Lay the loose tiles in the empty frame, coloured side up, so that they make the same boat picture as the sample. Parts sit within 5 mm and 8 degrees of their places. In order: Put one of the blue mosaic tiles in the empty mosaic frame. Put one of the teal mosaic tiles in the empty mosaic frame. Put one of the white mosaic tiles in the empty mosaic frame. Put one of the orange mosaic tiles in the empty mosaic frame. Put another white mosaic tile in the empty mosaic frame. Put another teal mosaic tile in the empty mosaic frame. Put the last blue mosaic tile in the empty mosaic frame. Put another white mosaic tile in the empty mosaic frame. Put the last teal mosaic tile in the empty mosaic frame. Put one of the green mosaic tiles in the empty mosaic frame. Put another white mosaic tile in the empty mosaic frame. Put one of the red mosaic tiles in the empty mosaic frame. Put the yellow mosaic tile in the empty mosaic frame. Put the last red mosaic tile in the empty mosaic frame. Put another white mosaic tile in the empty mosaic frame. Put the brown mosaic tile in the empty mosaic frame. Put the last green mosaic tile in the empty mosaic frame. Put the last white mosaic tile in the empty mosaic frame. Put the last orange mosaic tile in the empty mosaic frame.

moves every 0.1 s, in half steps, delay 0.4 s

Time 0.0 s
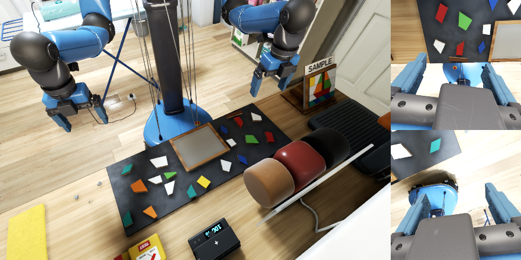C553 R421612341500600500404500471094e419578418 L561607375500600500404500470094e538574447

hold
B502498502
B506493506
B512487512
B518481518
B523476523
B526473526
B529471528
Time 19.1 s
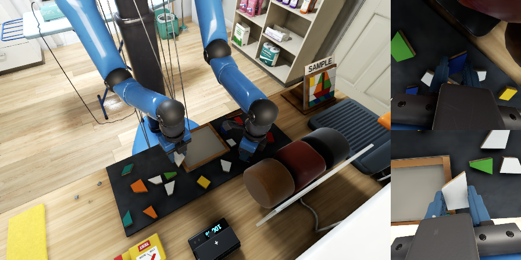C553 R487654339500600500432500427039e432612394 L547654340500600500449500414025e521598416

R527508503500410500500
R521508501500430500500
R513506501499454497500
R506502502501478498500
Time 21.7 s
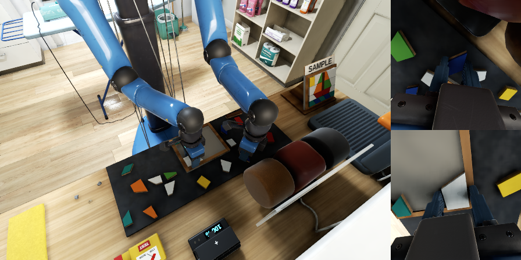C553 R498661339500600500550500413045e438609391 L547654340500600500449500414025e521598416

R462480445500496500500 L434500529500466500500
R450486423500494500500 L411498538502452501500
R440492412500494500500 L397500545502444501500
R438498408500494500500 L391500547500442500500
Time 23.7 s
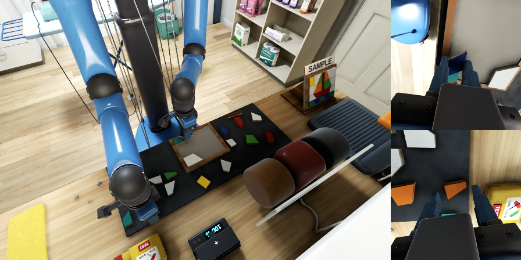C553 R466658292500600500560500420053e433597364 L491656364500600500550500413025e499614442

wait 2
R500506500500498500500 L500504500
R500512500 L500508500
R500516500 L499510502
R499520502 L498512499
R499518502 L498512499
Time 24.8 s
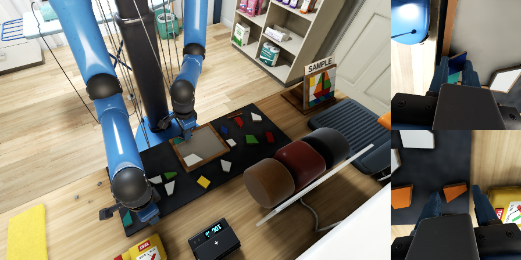C553 R466662292500600500560500420053e433597364 L491659364500600500550500413025e499614443

R500500500
R500500500500500500481 L498500499499500502514
L498500499499500502506
hold
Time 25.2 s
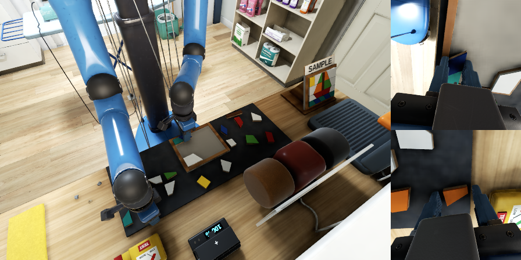C553 R467663292500600500560500420053e433597364 L491660364500600500550500413025e499614443

L500498500
hold
hold
R500500500500500500494
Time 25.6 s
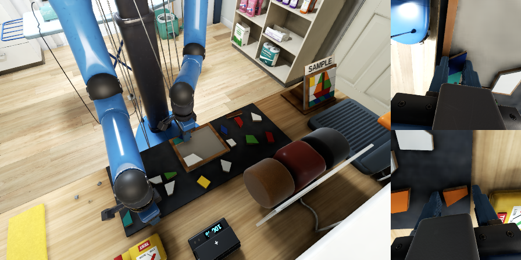C553 R467663292500600500560500420040e433597364 L490660364499600500550500413031e499614443

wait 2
R500484500 L500488500
R501468503 L503476499500502500500
R511462516 L516472498500514500500
R527464536500502500500 L531474496500530500500
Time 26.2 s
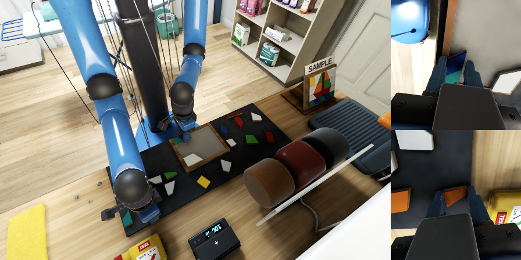C553 R467663292500600500560500420039e433597364 L490660364499600499550500413031e499614443

R548472562502504501500 L556484494500550500500
R565484584502506501500 L578496493500570500500
R575492598500508500500 L591500492500580500500
R579498603500508500500 L596500491499584497500
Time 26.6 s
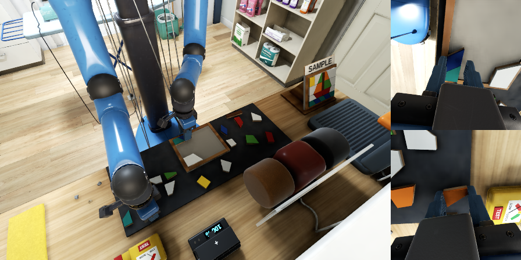C553 R469656295500600499560499420039e434599367 L494654364499600499539500408031e500614442

R578502605502506501500 L597504489499586497500
R576504604503506499500 L596506488500586500500
R575508598501508498500 L590510489500584500500
R570508590501508498500 L585512490498576499500
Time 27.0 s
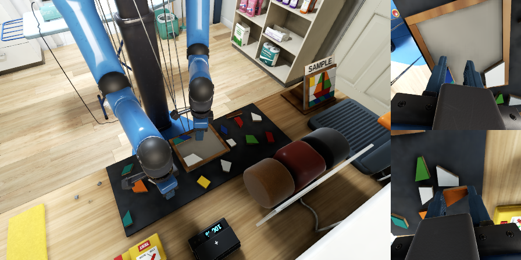C553 R483653313500600499556499417039e437605380 L511654362499600500490500400031e506613439

R554508571 L564512493499558497500
R535506546500502500500 L541508495501540498500
R516502522 L518504498500520500500
R503500507 L506500499
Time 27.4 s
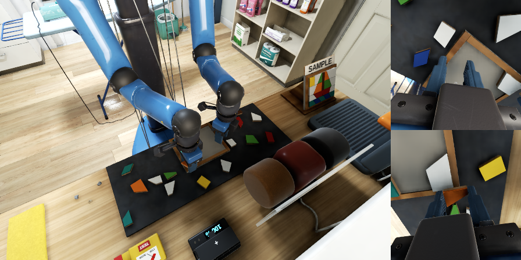C553 R502655338500600500551500414039e441607389 L534656359499600500428499431031e512611435

L500500500
hold
hold
hold
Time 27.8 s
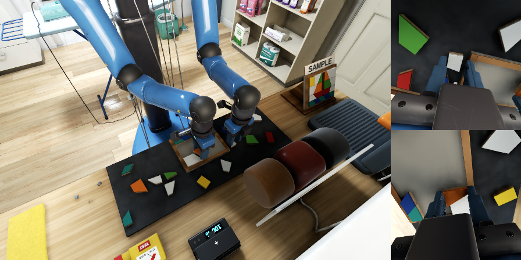C553 R507656344499600500550500413039e443608392 L539657358499600500416499446031e515610433

L499500502500514500513
L497498501500530500500
L497498501500550500500
L499500502500568500500
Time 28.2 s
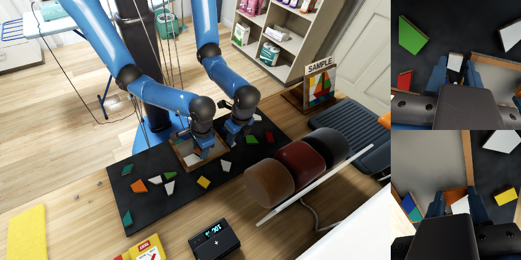C553 R506656344500600500550500413039e443608392 L539657358499600500416499445031e515610433

L498500503500578500500
L496500502498584499500
L496498502498584499500
L498498503500584500500
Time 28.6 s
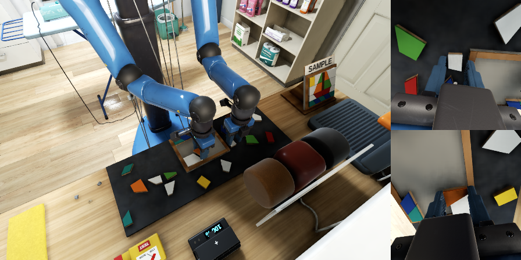C553 R506656344500600500550500413039e443608392 L539657359499600500404499472044e514610434

L498500503500586500500
L498500503500584500500
L496500502500580500500
L496500502500574500500
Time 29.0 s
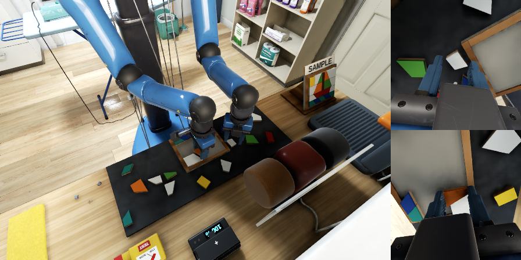C553 R506656344500600500550500413039e443608392 L539657359500600500406500535044e514610434

L499500502500558500500
L499500502500538500500
L499498502500518500500
L500498500500506500500
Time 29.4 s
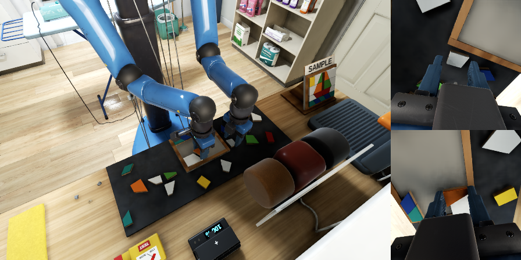C553 R506656344500600500550500413039e443608392 L538657360500600500451500587044e514610435

L500500500
hold
R500500500
R500502500 L500506500
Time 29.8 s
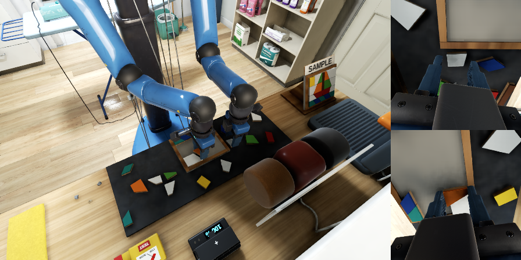C553 R506656344500600500550500413039e443608392 L538657360500600500468500595044e514610435

R500506500 L500512500
R500510500 L502516501
R500512500 L500518500
R500512500 L499518502
R500510500 L499514502
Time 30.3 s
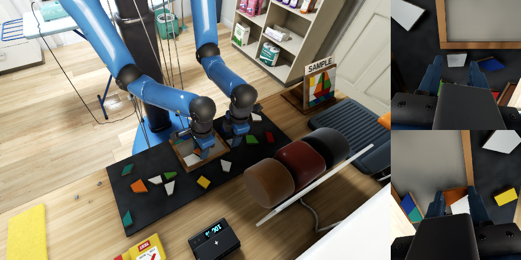C553 R506657344500600500550500413039e443608392 L538659360500600500468500595044e514611435

R499506497 L500508500
hold
hold
R500500500500502500514 L500500500500500500485
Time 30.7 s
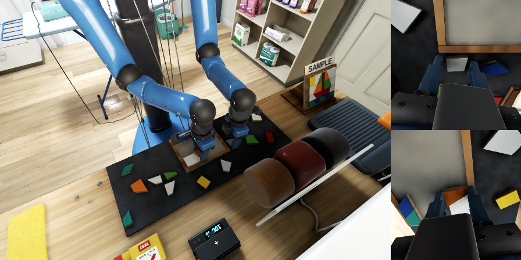C553 R507659344500600500550500413039e443608392 L538663360500600500468500595044e513611436

R500500500500502500507
hold
L500498500
hold
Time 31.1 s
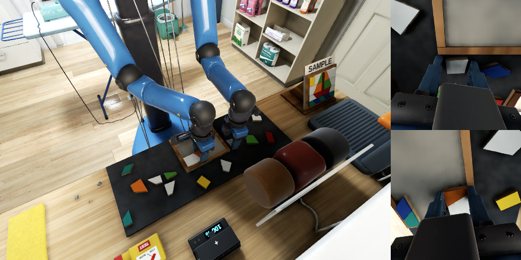C553 R506660344500600500549500413039e443608392 L538663360500600500468500595044e513611436

hold
hold
L500500500500500500495
hold
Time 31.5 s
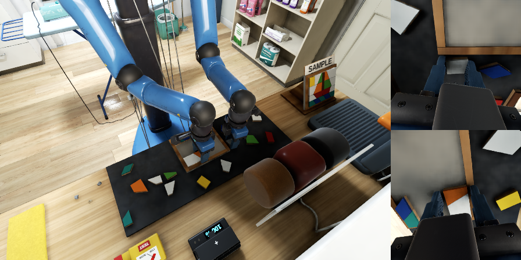C553 R506660344500600500549500413046e443608391 L538663360500600500468500595034e513611436

hold
R500486500 L499482502
R497474498500502500493 L497468501500502500500
R485472486500510500500 L487464499500512500500
R467476469500524500500 L471464498500526500500
R445484445500544500500 L450474496500544500500
R423494424500560500500 L433484493500560500500
